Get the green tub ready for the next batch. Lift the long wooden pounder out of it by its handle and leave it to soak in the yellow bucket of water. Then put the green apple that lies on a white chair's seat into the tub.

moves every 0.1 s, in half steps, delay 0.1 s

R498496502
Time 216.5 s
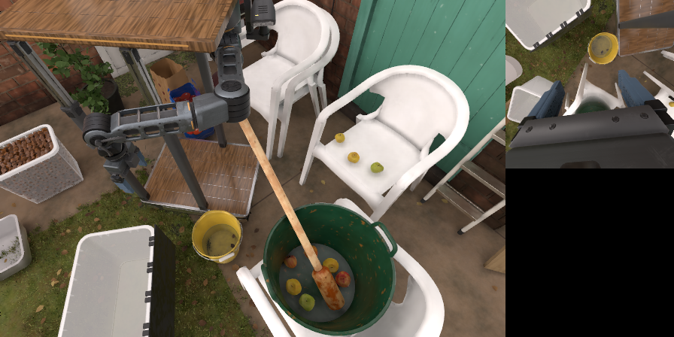C557 R390688368499600500519500598094e473640400

R508498500
R524500495500500502500
R544500485499502504500
R564500478499502504500
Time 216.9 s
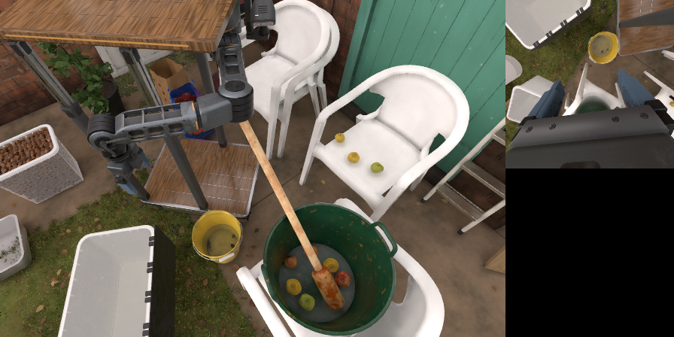C557 R394689366498600500519500598094e476641401

R581504472499502506500
R592506468497502505500
R599504467496504507500
R598502469498504508500
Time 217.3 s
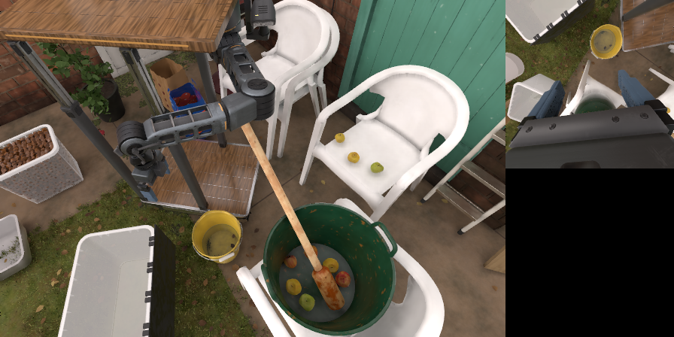C557 R413690359494600498521503598094e491643404

R597502475498504510500
R600500482498504512500
R602496490495506513500
R598494498495506515500e583536552
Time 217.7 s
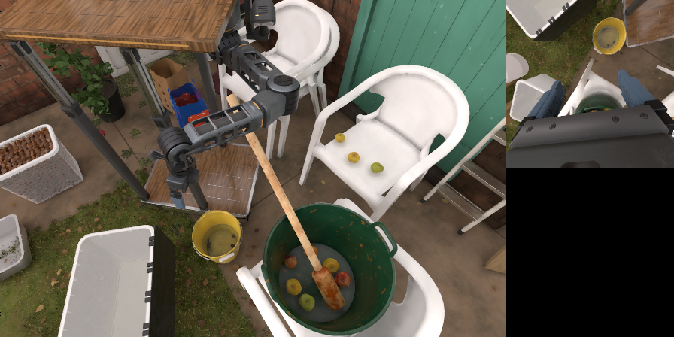C557 R436691354485599497524507597094e509647412

R599492506496508520500
R597488514496510522500
R598486522493508523500
R594484530493510525500
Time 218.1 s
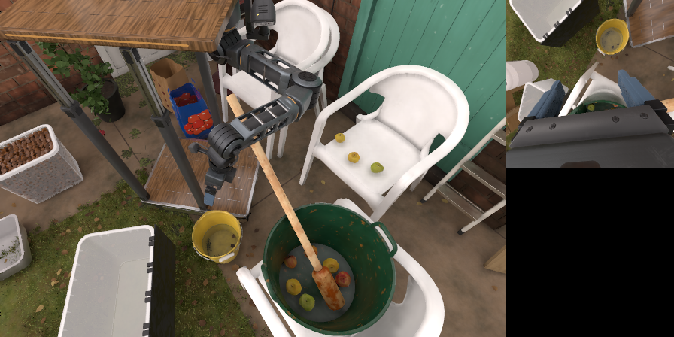C557 R458689356470595494528515595094e528655425

R593482535495512525500
R590480539494510527500
R589482545494510529500
R586488550492512529500
